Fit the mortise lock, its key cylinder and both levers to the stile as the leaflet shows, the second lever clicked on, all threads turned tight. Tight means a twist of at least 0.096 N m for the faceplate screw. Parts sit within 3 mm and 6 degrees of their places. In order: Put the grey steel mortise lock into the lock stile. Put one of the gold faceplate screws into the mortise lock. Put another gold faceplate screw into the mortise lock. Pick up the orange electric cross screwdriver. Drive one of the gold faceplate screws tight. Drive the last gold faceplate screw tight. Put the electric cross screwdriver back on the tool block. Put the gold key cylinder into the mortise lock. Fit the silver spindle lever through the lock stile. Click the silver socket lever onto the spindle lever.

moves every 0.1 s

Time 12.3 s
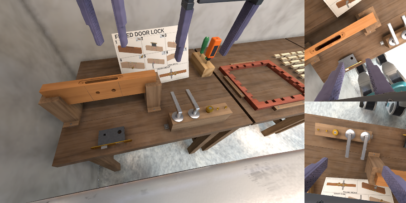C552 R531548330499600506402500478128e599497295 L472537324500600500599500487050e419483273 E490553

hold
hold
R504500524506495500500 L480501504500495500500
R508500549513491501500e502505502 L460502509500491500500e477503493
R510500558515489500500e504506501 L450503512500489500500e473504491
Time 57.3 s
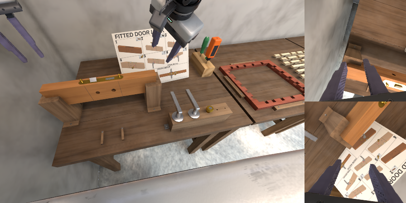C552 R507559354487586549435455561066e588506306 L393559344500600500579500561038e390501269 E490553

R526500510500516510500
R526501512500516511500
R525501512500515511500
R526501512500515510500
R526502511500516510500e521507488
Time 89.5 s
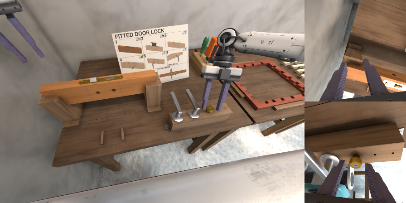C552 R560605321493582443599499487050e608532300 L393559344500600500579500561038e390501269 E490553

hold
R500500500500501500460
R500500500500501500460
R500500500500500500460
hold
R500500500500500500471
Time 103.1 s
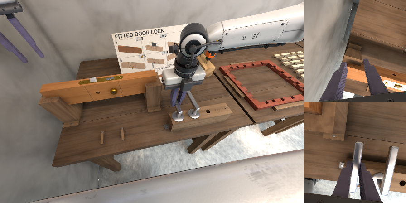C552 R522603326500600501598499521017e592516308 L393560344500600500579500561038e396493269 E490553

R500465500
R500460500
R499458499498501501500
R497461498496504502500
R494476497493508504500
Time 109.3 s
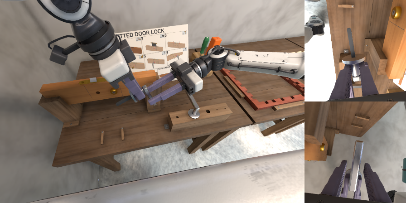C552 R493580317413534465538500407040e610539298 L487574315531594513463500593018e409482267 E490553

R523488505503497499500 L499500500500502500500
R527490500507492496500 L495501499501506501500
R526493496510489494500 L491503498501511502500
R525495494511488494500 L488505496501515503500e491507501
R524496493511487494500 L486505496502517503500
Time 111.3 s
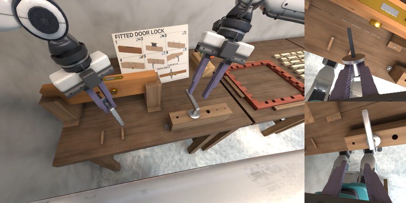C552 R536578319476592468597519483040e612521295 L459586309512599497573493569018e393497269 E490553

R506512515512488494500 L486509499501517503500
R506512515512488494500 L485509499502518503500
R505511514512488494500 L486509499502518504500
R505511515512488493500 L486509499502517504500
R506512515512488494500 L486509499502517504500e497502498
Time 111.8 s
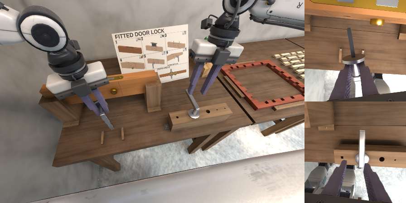C552 R538584326491598484599510507040e608520298 L452591308505600497590497544018e390501269 E490553

R505515513511489495500 L486508499501516503500e498501498
R504518509508492496500 L488506502501513503500
R502519504504496498500 L489506507501508502500
R500516501 L492504507500504501500
L496501504
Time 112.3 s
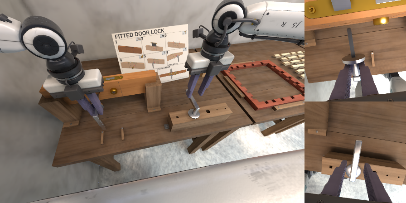C552 R540593331500600497598501522040e607522299 L445595310500600498598501521018e388503269 E490553

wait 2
R500500500
L500500500
hold
L500500501501500499500
L499500504
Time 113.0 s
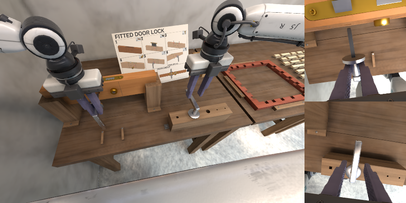C552 R540593331500600497598501522040e607522299 L445595311500600499598500521018e388503269 E490553

L499500506
L499499507
L499499508
L498499508
L498500508
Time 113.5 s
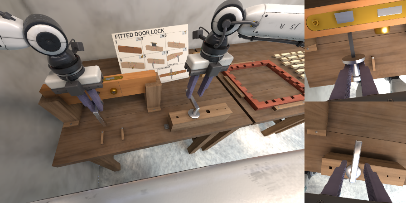C552 R540593331500600497598501522040e607522299 L444595315500600499598500521018e389504270 E490553

L499500508
hold
hold
L500499500
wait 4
L500499500
hold
hold
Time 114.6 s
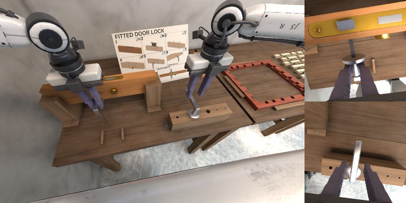C552 R540593331500600497598501522040e607522299 L444595317500600499598500521018e389504271 E490553

L498499507
L497499514
L497499518
L496499518
L496499516
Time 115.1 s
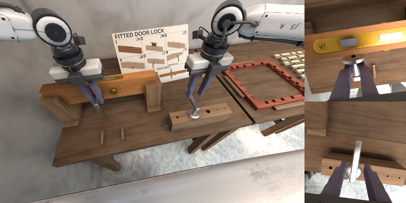C552 R540593331500600497598501522040e607522299 L442595323500600499598500521018e391506273 E490553

L497499514
L499499509e503498502
Le502497500
hold
hold
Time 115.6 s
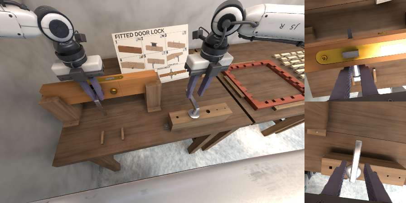C552 R540593331500600497598501522040e607522299 L441595327500600499598500521018e392506275 E490553

R500507500
R501515500
R501519500499501499500e499503502
R501518500
R500515500
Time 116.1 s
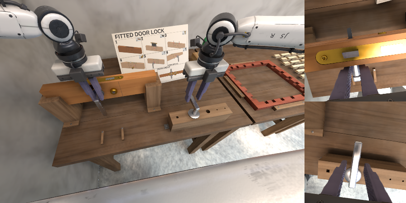C552 R540600331501600496598500521040e607524300 L441595327500600499598500521018e392506275 E490553

R500512500
hold
R500502500
hold
R500501500500500500460
hold
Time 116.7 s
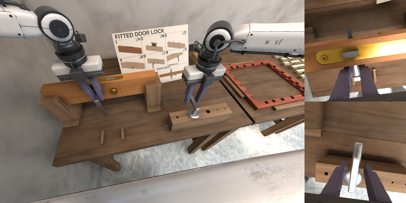C552 R540604331501600496598500521040e607525300 L441595327500600499598500521018e392506275 E490553

R500500500
hold
hold
hold
R500493500
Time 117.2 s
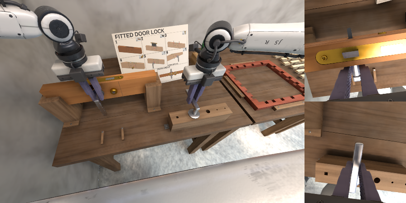C552 R540604331501600496598500521017e607525300 L441595327500600499598500521018e392506275 E490553

R500481500
R497471499498501501500 L500499501
R492466497495504502500
R487472495491507502500 L500499500501500499522
R482483492488509503500
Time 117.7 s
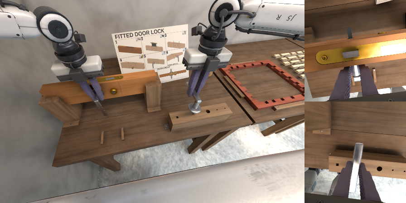C552 R537590329498599489599504515017e605521301 L441595327501600499598499521018e392506274 E490553

R479491491486510504500 L500499500500500500500
R478493491486511505500
R478493491486511505500
R478492491486510505500e488501508
R478492491486510504500
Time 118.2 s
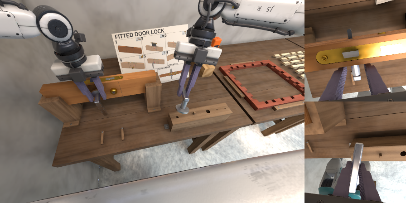C552 R526586324486593465599513493017e598522306 L441595327501600499598499521040e392506274 E490553

R478492491486511504500
R478493491485511505500 L500494500
R478493492485511505500 L500482500
R478492492486511505500 L502469499501502500500
R478493492486511504500 L507460496502505499500e501482490
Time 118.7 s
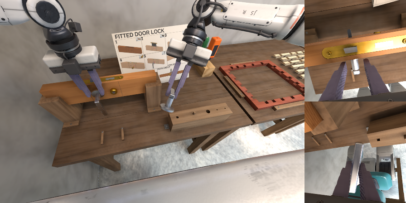C552 R512581319468577445593515467017e593526309 L442585327501600501598499519040e392504272 E490553

R478493492486511504500 L513463492503510499504
R478494493486511505500 L519474489505514499500
R478494493486510505500 L522483488506516499500
R477494494486510505500 L523486487506517498500
R477494494486511504500 L523486487505517498500
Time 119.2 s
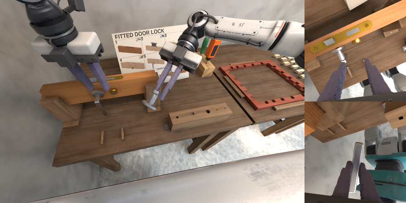C552 R500578315450557435583510445017e591532311 L453573321505599510599496491044e391497268 E490553

R478494494486511504500 L523486487505517498500
R479493494486511505500 L524487487506517498500
R480494495487510505500 L524487487506517498500e501493495
R483495496489508504500 L523486487506517498500
R488496497492506503500 L524486487505517498500
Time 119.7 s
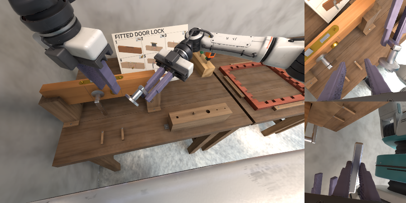C552 R489575312435537434572501430017e591539311 L466565314513597519591496459044e391494265 E490553

R493497498495504502500 L524486487505516498500
L524486486506516498500
L524486486506517497500
L526486485505516496500
L521489488503513497500e503496499
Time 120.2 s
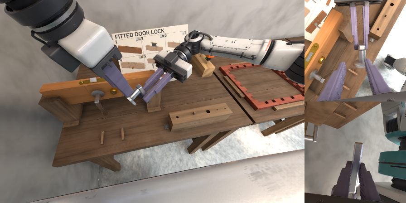C552 R488575312433534434570500428017e592541310 L478558307522595524575500434044e393492265 E490553

R500500500 L514492492502510498500
L508495496502506499500
L503498498
hold
hold
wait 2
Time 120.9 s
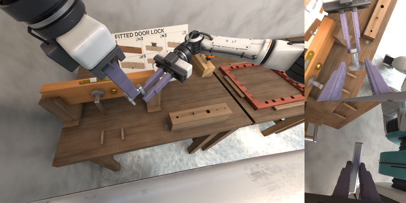C552 R488575312433535435570500428017e592540310 L481556305525594524570500428044e393491264 E490553

hold
L500501501
hold
hold
hold
L503510502
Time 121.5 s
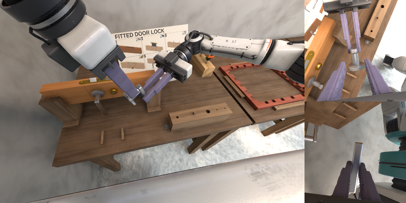C552 R488575312433535435570500428017e592540310 L481556305525594525570500428044e393491265 E490553

L506519505499500500500
L507524506
L507523507
L506520505
L504515504
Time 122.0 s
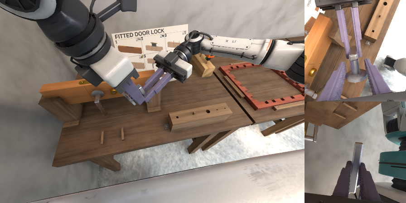C552 R488575312433535435570500428017e592540310 L484567308525594523570500428044e396495271 E490553

L502509502
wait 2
L500500500500500500460
L500500500500500500460
L500500500500500500460
hold
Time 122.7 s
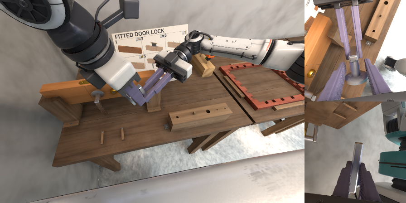C552 R488575312433535435570500428017e592540310 L485570309524594524570500428041e397496272 E490553

L500500500500500500460
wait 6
R500500500500500500523
hold
hold
hold
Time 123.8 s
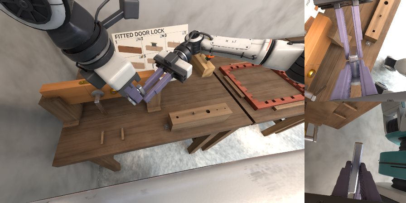C552 R488575312433535435570500428030e592540310 L485570309524594524570500428017e397496272 E490553

hold
L500499500
R504497504
R512490511
R520481511501500500500
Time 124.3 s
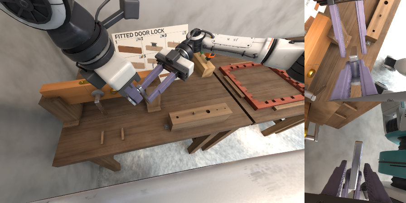C552 R490573314433535434570500428040e592540310 L485570309524594523570500428017e397496272 E490553

R527473505502500500500
R522477498507499500495 L497497502499497500500e500495496
R506493495513499500500e512484492 L490492507498493501500e499494494
R494506494517499499500 L482486513498489502500
R490510494518499499500 L475482517496485502500
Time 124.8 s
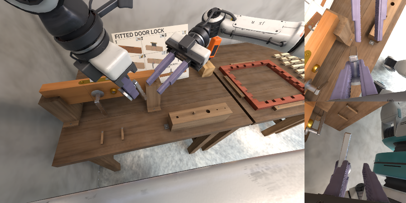C552 R497565314433544440570510430035e600532306 L482567311522595523575499434017e397494270 E490553

R490510494518499500500 L472480520496483502500
R490509495518499500500 L472480520496482503500
R490509496518499499500 L472480521495482503500
R490509496518499499500 L472480521495482503500
R488509497519500499500 L471483523495482503500e507492500
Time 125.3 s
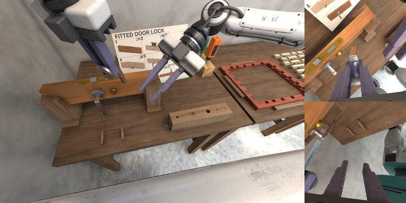C552 R492571311435562457572532439035e602527304 L467557322511597520592498461017e397491268 E490553

R487509498519500499500 L471486527495482503500e509494503
R484509500518499500500 L470490531495482502500e510500508
R482509503518499500500 L469495534494482501500e512505512
R480508506518499499500 L468498537494482501500e515507517
R478507507518499499500 L468500539494483501500e519510520
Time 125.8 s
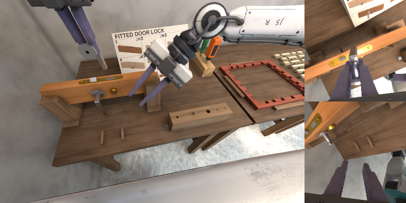C552 R482576312436575482573552456035e598521305 L448551340502600509600498498017e403492274 E490553

R477507508518499500500 L470509537495484501500e520515522
R476507508518500500500 L473522534495485501500e519521522
R476506508518500499500 L479535526497489501500e511523519
R477506508519499499500 L488546514499495500500e497522511
R477506508519499500500 L495553506e490520506
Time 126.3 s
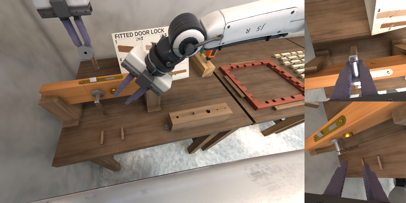C552 R469580316437577508575563478035e585511309 L436565355501600500598499521017e410503284 E490553

R477506508519499500500 L497555502e489520505
R477506508518499499500 L499552501e491520505
R476505509518499499500 L499548500e494519506
R476505509519499500500 L500539499500500500500
R476504508519499500500 L500528498
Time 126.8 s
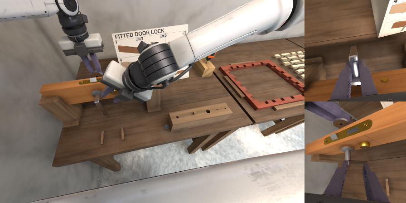C552 R456583320437571532575566502035e568509313 L435593355501600500598499521017e406514287 E490553

R475506510517500501500e467513507 L500517497
R474511512513500501500
R476515513508500500500 L500500500
R480516513
R486514511
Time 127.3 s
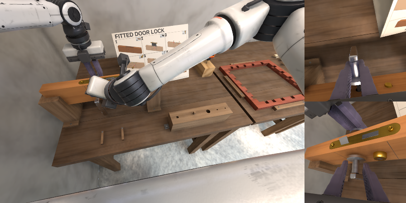C552 R444588326437563545575564516035e552517316 L435597355501600500598499521017e405515287 E490553

R492509509e493506501
R496504506
R498501504 L500500500
hold
hold
